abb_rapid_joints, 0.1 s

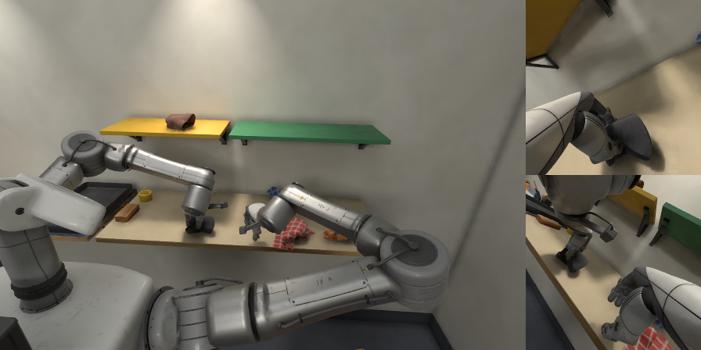R joints 46 106 -39 131 -104 35 -143, 502 -293 68, 29 11 -95, 89 35 31, 38, tips 14 24 134, 25 78 136, 6 78 135, -11 79 131. L joints 115 20 -92 92 -108 95 -59, 575 -82 38, 19 9 -98, -87 -45 -21, 9, tips 16 -35 134, 25 -61 135, 6 -61 136, -12 -56 131. Torso joints 501. Base. Camera -238 -360 622, 91 4 -42, 5 -100 2
T_ROB_R: MoveAbsJ [46.4,105.7,-39.1,130.6,-103.5,35.4,-142.8], vmax, fine, tool0;
T_ROB_R: g_MoveTo 37.9;
T_ROB_R: Set_thumb [14.1,23.6,134.2];
T_ROB_R: Set_index [25.0,77.6,135.7];
T_ROB_R: Set_middle [6.1,77.7,135.0];
T_ROB_R: Set_ring [-11.3,78.5,131.3];
T_ROB_L: MoveAbsJ [115.2,20.1,-92.0,91.6,-108.2,95.4,-59.5], vmax, fine, tool0;
T_ROB_L: g_MoveTo 9.2;
T_ROB_L: Set_thumb [16.1,-35.4,134.0];
T_ROB_L: Set_index [25.3,-60.6,135.3];
T_ROB_L: Set_middle [6.0,-61.0,135.6];
T_ROB_L: Set_ring [-11.9,-56.0,131.4];
Set_torso [500.9];
Set_base [0.0,0.0,0.0];

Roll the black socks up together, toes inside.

T_ROB_R: g_MoveTo 37.8;
T_ROB_R: Set_thumb [14.5,24.3,134.5];
T_ROB_R: Set_index [25.2,77.9,135.4];
T_ROB_R: Set_middle [6.1,78.1,135.0];
T_ROB_L: MoveAbsJ [113.7,22.6,-89.8,89.9,-104.7,93.4,-63.8], vmax, fine, tool0;
T_ROB_L: g_MoveTo 0.0;
T_ROB_L: Set_thumb [17.1,-45.4,131.0];
T_ROB_L: Set_index [23.6,-54.6,133.3];
T_ROB_L: Set_middle [6.1,-55.7,133.2];
T_ROB_L: Set_ring [-11.8,-54.5,131.2];
Set_base [-0.2,0.0,0.0];
